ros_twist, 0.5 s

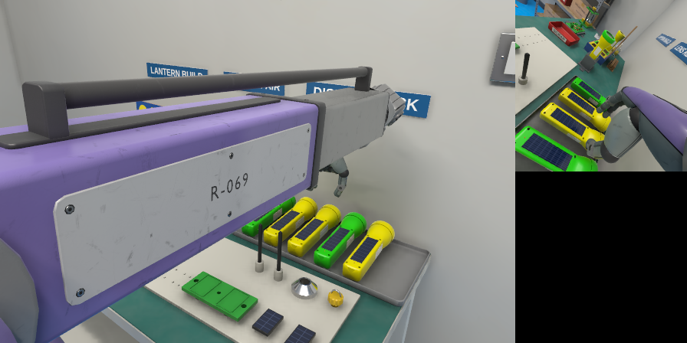R 766 192 144, 6 -3 -100, -6 100 -3, 50, tips 15 15 122, 24 80 123, 7 80 123, -9 32 79, -18 32 70. Base. Camera 83 -202 490, 70 61 -37, 67 -75 2

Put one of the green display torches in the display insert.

twist: {linear: {x: 0.020, y: -0.088, z: -0.101}, angular: {x: 0.06, y: 0.24, z: 0.03}}
gripper: {position: 0.050}
thumb: {thumb_x: 0.000, thumb_y: 0.000, thumb_z: 0.000}
index: {index_x: 0.000, index_y: 0.000, index_z: 0.000}
middle: {middle_x: 0.000, middle_y: 0.000, middle_z: 0.000}
ring: {ring_x: 0.000, ring_y: 0.000, ring_z: 0.000}
little: {little_x: 0.000, little_y: 0.000, little_z: 0.000}
cmd_vel: {linear: {x: 0.000, y: 0.000}, angular: {z: 0.000}}
